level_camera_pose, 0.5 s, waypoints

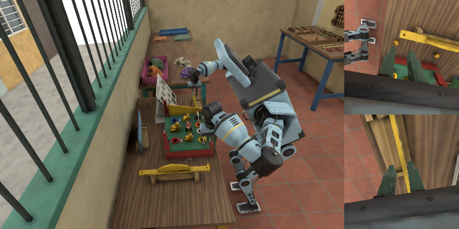R 122 947 1611, -2 100 1, -100 -2 -9, 23. L 140 764 789, 0 100 0, -100 0 -3, 22. Base. Camera 1065, -5 58 81, 100 8 0
R530737653498600501400498491023 L535691447500600500400500497022 B500500500

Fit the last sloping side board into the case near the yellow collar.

R530752653498600501400498491023
